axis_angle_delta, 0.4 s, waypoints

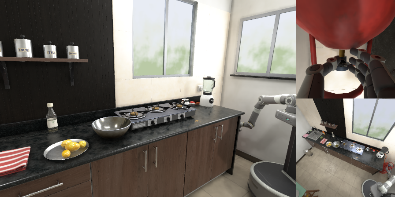R 310 -723 541, 71 -67 -24, 69 73 0, 24, tips 0 -27 177, 30 21 178, 0 20 178, -30 21 178. Base. Camera 1224 1496 1346, 10 -97 -21, -99 -11 1

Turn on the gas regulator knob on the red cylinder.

position: -3.4 3.3 0.9; rotation: 0.63 0.24 -0.74 0.5; gripper: 2.6; thumb: 0.0 0.0 -0.1; index: 0.0 0.4 0.0; middle: 0.0 0.4 0.0; ring: 0.0 0.3 0.0
base: 0.0 0.0 0.0
